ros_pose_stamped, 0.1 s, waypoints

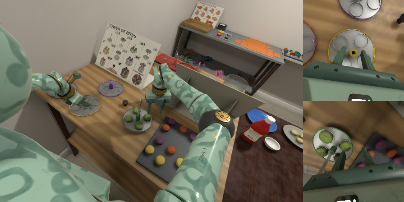R 564 -126 80, -9 -5 -99, 49 -87 0, 49. L 494 234 29, 48 -13 -87, -27 -96 -1, 46. Base. Camera 98 -188 605, 70 13 -70, 34 -93 16
right_pose: {position: {x: 0.5641, y: -0.1262, z: 0.0803}, orientation: {x: 0.966, y: 0.253, z: -0.052, w: 0.013}}
right_gripper: {position: 0.0489}
left_pose: {position: {x: 0.4937, y: 0.2341, z: 0.0287}, orientation: {x: 0.957, y: -0.135, z: 0.256, w: 0.032}}
left_gripper: {position: 0.0459}
base: {forward: 0.0000, left: 0.0000, turn_left: 0.000}

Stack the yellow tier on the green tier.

right_pose: {position: {x: 0.5373, y: -0.1429, z: 0.0795}, orientation: {x: 0.964, y: 0.251, z: -0.085, w: 0.022}}
left_pose: {position: {x: 0.4934, y: 0.2347, z: 0.0277}, orientation: {x: 0.956, y: -0.134, z: 0.259, w: 0.032}}
left_gripper: {position: 0.0119}
base: {forward: -0.0001, left: -0.0001, turn_left: 0.000}
